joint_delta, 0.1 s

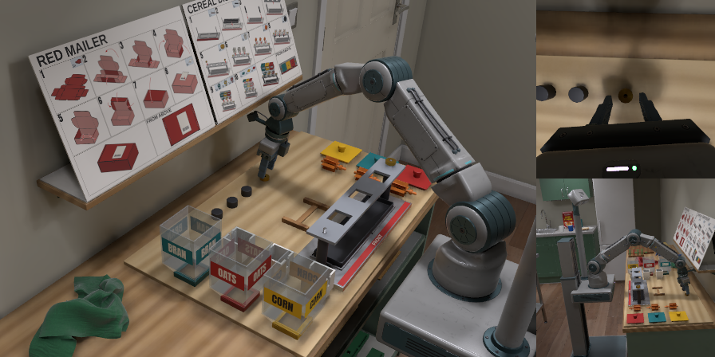R joints 19 50 9 77 -3 42 -19, 707 -135 51, 21 3 -98, 14 -99 0, 48. Torso joints 481. Base. Camera -115 1111 967, 46 -71 -54, -82 -57 4

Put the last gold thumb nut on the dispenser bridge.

R497519498493499487501500 B500500500
